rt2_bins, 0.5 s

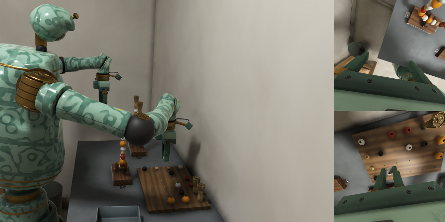R 528 -150 110, 1 0 -100, -12 -99 0, 19. L 360 332 215, 0 -1 -100, 1 -100 1, 110. Base. Camera 123 -1173 583, 35 90 -25, 94 -35 6

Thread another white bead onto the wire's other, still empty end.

0 75 181 192 128 128 128 255 128 128 128 128 128 128 0 128 128 128
